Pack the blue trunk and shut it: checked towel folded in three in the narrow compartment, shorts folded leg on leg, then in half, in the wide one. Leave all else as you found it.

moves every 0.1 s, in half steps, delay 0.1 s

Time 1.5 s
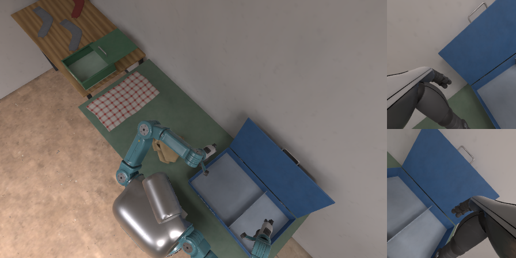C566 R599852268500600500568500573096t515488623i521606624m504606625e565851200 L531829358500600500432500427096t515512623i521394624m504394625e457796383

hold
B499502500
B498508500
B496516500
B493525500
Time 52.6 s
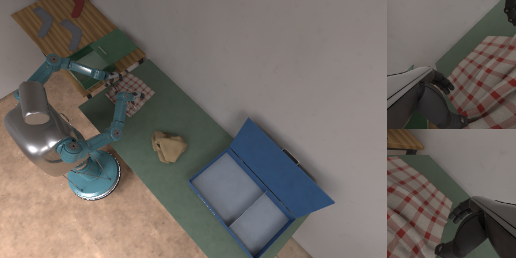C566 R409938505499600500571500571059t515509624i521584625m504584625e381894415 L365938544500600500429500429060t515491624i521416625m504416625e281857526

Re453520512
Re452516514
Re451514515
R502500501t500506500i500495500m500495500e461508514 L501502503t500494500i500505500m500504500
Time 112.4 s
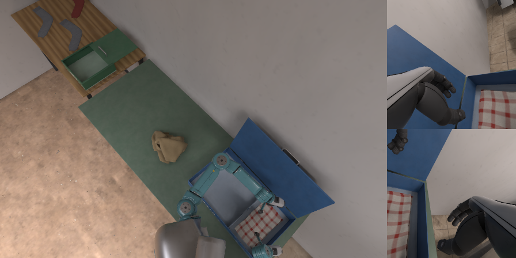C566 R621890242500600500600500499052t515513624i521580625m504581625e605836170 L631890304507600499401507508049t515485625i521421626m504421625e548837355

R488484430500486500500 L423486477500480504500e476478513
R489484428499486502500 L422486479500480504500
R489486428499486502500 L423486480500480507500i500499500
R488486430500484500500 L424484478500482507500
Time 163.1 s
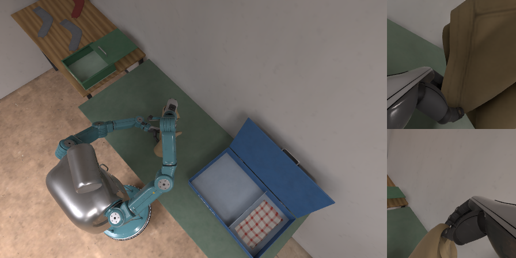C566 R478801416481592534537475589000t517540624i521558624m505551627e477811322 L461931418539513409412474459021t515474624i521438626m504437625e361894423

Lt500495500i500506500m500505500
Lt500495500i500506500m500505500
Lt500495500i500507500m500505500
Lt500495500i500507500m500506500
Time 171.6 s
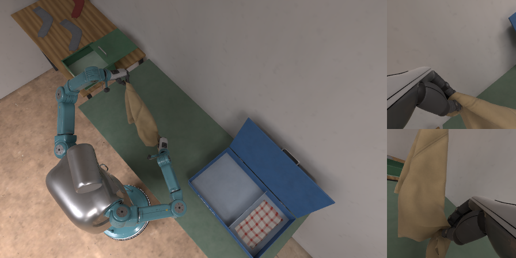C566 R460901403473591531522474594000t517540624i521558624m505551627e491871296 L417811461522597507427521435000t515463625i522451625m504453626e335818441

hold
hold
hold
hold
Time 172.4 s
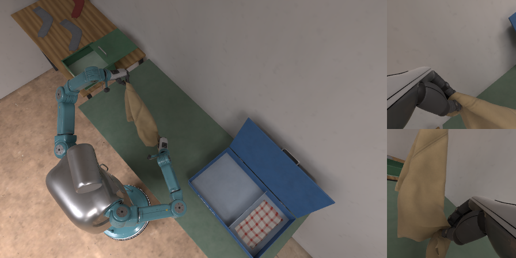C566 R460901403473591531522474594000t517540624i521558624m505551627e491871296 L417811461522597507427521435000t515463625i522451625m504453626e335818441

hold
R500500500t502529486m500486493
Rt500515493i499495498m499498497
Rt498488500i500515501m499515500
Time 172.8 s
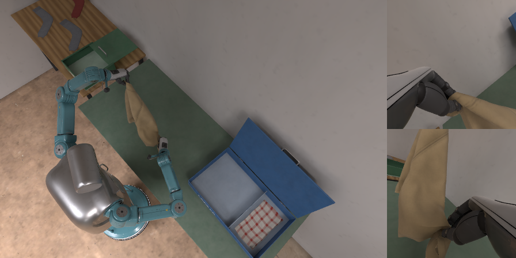C566 R460901403473591531522474594000t517540624i521558624m504551627e491871296 L417811461522597507427521435000t515463625i522451625m504453626e335818441

Rt498469501i500524502m500531500
Rt498463501i500527501m500535500
Rt499473500i500519500m500523499
Rt500489499m500511498
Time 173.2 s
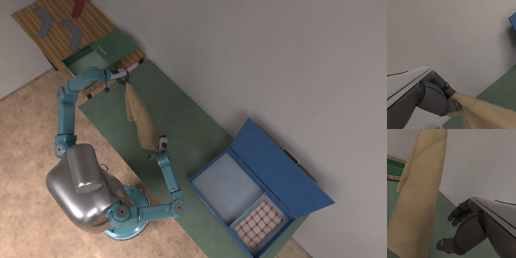C566 R460901403473591531522474594060t515509625i521585626m504584626e491871296 L417811461522597507427521435000t515463625i522451625m504453626e335818441

Ri500503500
hold
hold
hold
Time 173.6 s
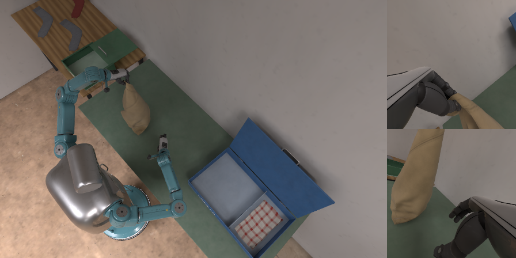C566 R460901403473591531522474594066t515506624i521588626m504587625e491871296 L417811461522597507427521435000t515463625i522451625m504453626e335818441

hold
hold
L500498500
hold
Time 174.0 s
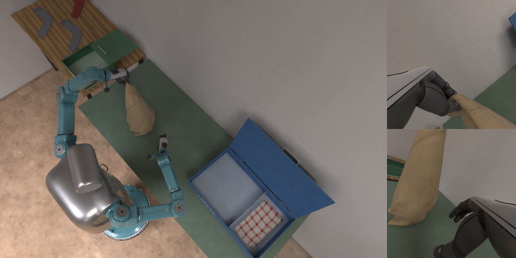C566 R460901403473591531522474594066t515506624i521588626m504588625e491871296 L417811461522597507427521435000t515463625i522451625m504453626e335818441

hold
hold
hold
hold
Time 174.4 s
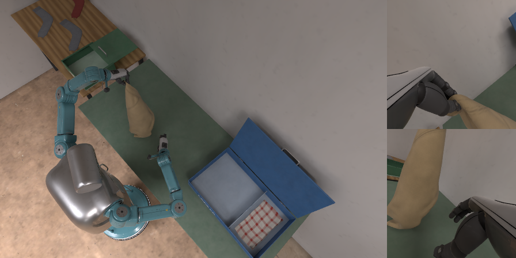C566 R460901403473591531522474594066t515506624i521588626m504588625e491871296 L417811461522597507427521435000t515463625i522451625m504453626e335818441

hold
hold
hold
hold
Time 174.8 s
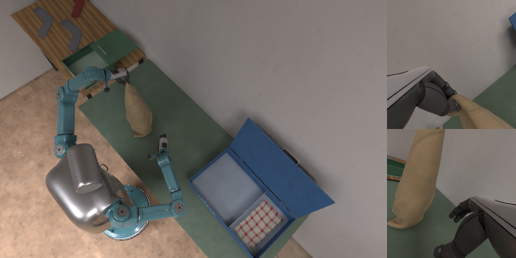C566 R460901403473591531522474594066t515506624i521588626m504588625e491871296 L417811461522597507427521435000t515463625i522451625m504453626e335818441

hold
hold
hold
hold
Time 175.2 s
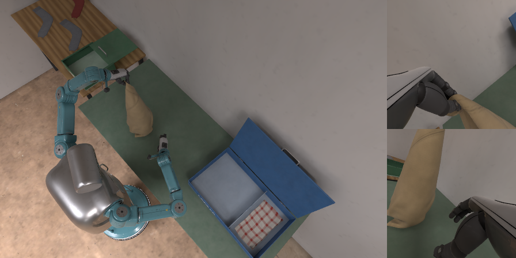C566 R460901403473591531522474594066t515506624i521588626m504588625e491871296 L417811461522597507427521435000t515463625i522451625m504453626e335818441

hold
hold
hold
hold
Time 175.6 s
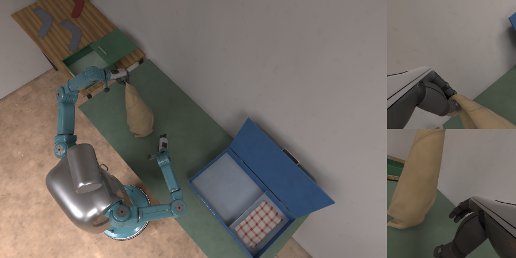C566 R460901403473591531522474594066t515506624i521588626m504588625e491871296 L417811461522597507427521435000t515463625i522451625m504453626e335818441

R504488493503500502500
R509474485504500505500
R512458479508500507500
R514446480509500508500
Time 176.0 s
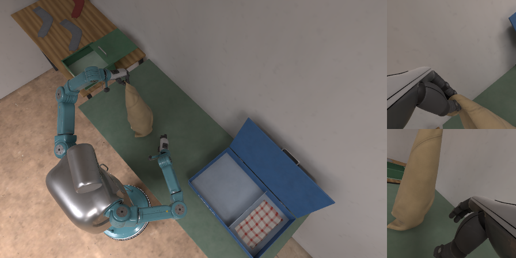C566 R462896401470589534523472593066t515506624i521588626m504588625e492869292 L417811461522597507427521435000t515463625i522451625m504453626e335818441

R510438487510502511500
R506436494511502513500
R503436502510502515500
R503436511510502515500e506476506
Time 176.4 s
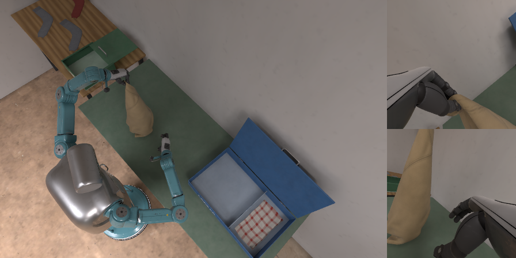C566 R463882400463583541527467591066t515506624i521588626m504588625e494866289 L417811461522597507427521435000t515463625i522451625m504453626e335818441

R500438519507504516500
R497442524507504516500
R497448528507504516500
R497454528505504515500
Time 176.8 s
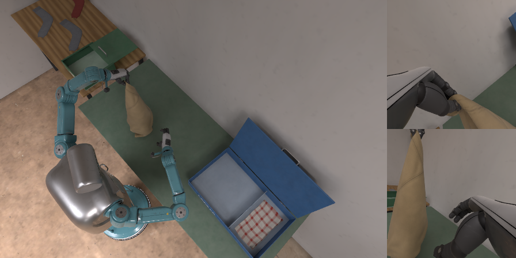C566 R463870405455576547533466588066t515506624i521588626m504588625e494862293 L417811461522597507427521435000t515463625i522451625m504453626e335818441

R496464523505504512500
R495476516503502507500
R497488510
R500496504502500501500
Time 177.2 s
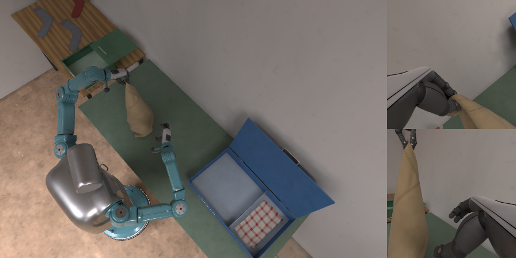C566 R462864409451572549536466587066t515506624i521588626m504588625e494861297 L417811461522597507427521435000t515463625i522451625m504453626e335818441

hold
hold
hold
hold
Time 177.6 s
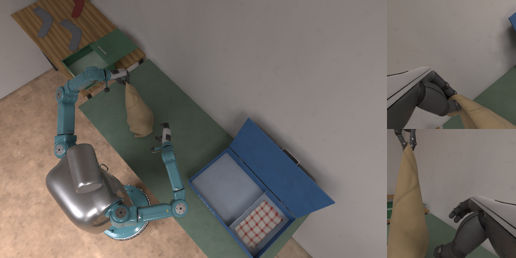C566 R462864409451572549536466587066t515506624i521588626m504588625e494862297 L417811461522597507427521435000t515463625i522451625m504453626e335818441

hold
hold
hold
hold
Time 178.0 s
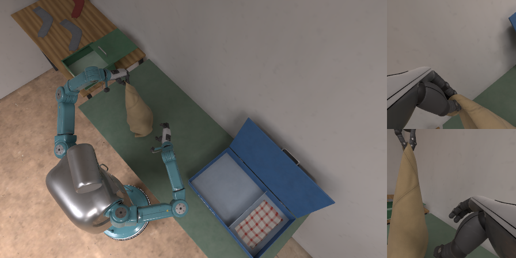C566 R462864409451572549536466587066t515506624i521588626m504588625e494862297 L417811461522597507427521435000t515463625i522451625m504453626e335818441

hold
hold
hold
hold
hold
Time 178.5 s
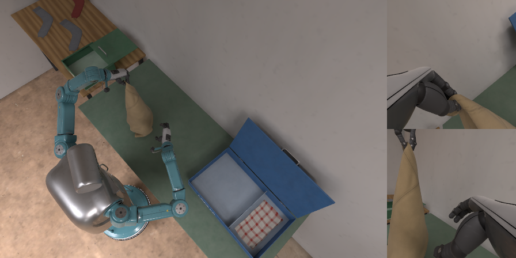C566 R462864409451572549536466587066t515506624i521588626m504588625e494862297 L417811461522597507427521435000t515463625i522451625m504453626e335818441

hold
hold
hold
hold
hold
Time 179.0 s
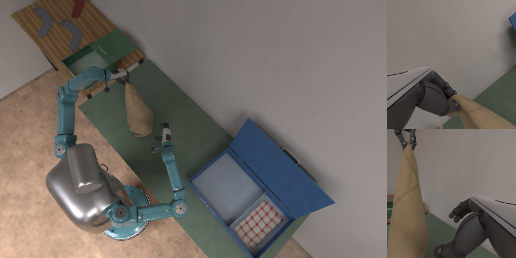C566 R462864409451572549536466587066t515506624i521588626m504588625e494862297 L417811461522597507427521435000t515463625i522451625m504453626e335818441

hold
hold
hold
hold
hold
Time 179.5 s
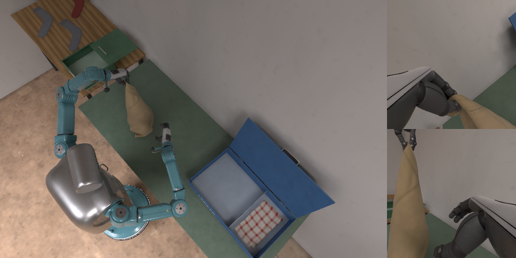C566 R462864409451572549536466587066t515506624i521588626m504588625e494862297 L417811461522597507427521435000t515463625i522451625m504453626e335818441

hold
hold
hold
hold
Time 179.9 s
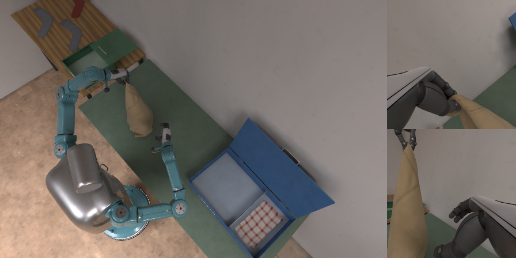C566 R462864409451572549536466587066t515506624i521588626m504588625e494862297 L417811461522597507427521435000t515463625i522451625m504453626e335818441

hold
hold
hold
hold
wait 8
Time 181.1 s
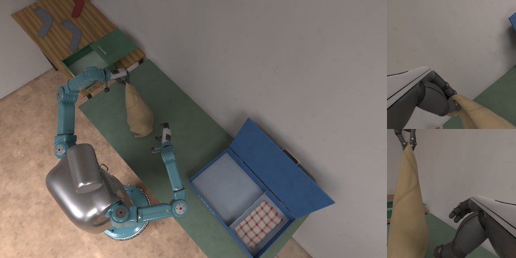C566 R462864409451572549536466587066t515506624i521588626m504588625e494862297 L417811461522597507427521435000t515463625i522451625m504453626e335818441

hold
hold
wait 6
R498494499 L498492499
R499480497e491498504 L498478499e515494502
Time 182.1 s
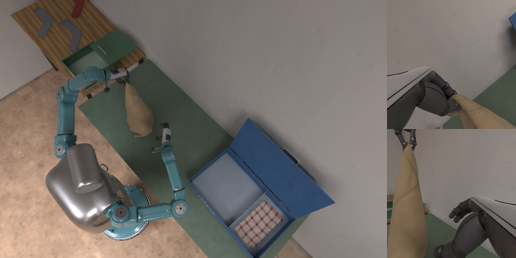C566 R462864409451572549536466587066t515506624i521588626m504588625e494862297 L417811461522597507427521435000t515463625i522451625m504453626e335818441

R499464497e485492505 L498462496e521486503
R498454499e484480507 L498452496e522474499
R500448500e486474508 L498444499e525466496
R500448500e487468506 L502446501502500501500e522464494
